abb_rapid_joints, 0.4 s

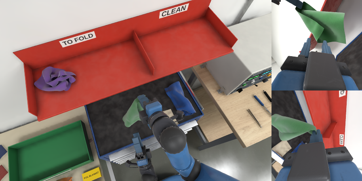R joints -36 46 114 -28 -102 -73, 623 51 397, 87 6 -49, 49 -8 87, 2. L joints -19 -12 106 29 33 -110, 530 119 185, 84 -2 54, 51 -26 -82, 40. Torso joints 740. Base. Camera 390 156 991, 42 -14 -90, -37 -93 -2
T_ROB_R: MoveAbsJ [-36.1,46.2,113.9,-28.2,-101.7,-72.6], vmax, fine, tool0;
T_ROB_R: g_MoveTo 2.0;
T_ROB_L: MoveAbsJ [-19.5,-12.4,106.2,28.7,33.2,-109.9], vmax, fine, tool0;
T_ROB_L: g_MoveTo 40.1;
Set_torso [740.5];
Set_base [0.0,0.0,0.0];

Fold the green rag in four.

T_ROB_R: MoveAbsJ [-37.4,47.5,111.0,-30.3,-100.8,-70.9], vmax, fine, tool0;
T_ROB_R: g_MoveTo 1.7;
T_ROB_L: MoveAbsJ [-21.0,-7.0,96.9,25.7,45.5,-118.5], vmax, fine, tool0;
Set_base [0.1,0.0,0.0];
